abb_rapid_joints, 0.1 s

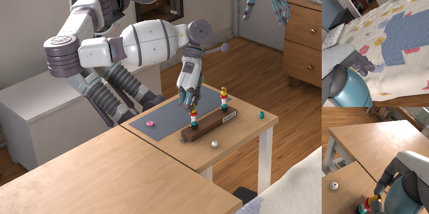R joints 133 71 -94 115 64 -115 125, 651 -487 109, 0 0 -100, 4 -100 0, 3, tips 24 40 134, 27 72 136, 9 54 85. L joints 134 25 -75 105 65 -98 75, 744 -52 269, 0 0 -100, -100 0 0, 119, tips 22 14 152, 30 -130 154, 6 -130 154. Torso joints 290. Camera 1356 -1842 1058, -44 73 -52, 87 48 -7
T_ROB_R: MoveAbsJ [133.1,71.2,-94.1,115.3,63.6,-115.2,124.7], vmax, fine, tool0;
T_ROB_R: g_MoveTo 3.0;
T_ROB_R: Set_thumb [23.9,39.9,133.6];
T_ROB_R: Set_index [26.8,72.2,135.6];
T_ROB_R: Set_middle [9.0,54.4,85.2];
T_ROB_L: MoveAbsJ [133.6,25.3,-75.1,105.3,65.0,-98.0,74.7], vmax, fine, tool0;
T_ROB_L: g_MoveTo 119.0;
T_ROB_L: Set_thumb [21.5,13.5,151.9];
T_ROB_L: Set_index [29.9,-129.7,153.6];
T_ROB_L: Set_middle [5.8,-130.2,154.5];
Set_torso [289.9];

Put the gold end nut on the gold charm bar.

T_ROB_R: MoveAbsJ [133.0,71.2,-94.1,115.3,63.6,-115.2,124.6], vmax, fine, tool0;
T_ROB_R: g_MoveTo 2.2;
T_ROB_R: Set_thumb [25.4,38.9,137.1];
T_ROB_R: Set_index [26.3,75.7,140.6];
T_ROB_R: Set_middle [8.5,53.9,90.2];
